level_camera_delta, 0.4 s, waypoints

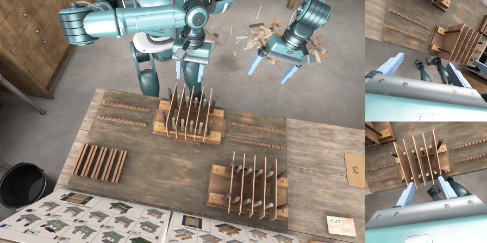R 21 621 476, -6 97 -25, -98 -1 19, 60. L 274 600 465, -28 94 -19, -96 -27 8, 110. Base. Camera 874, 0 90 44, 100 0 0

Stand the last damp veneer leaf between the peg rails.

done
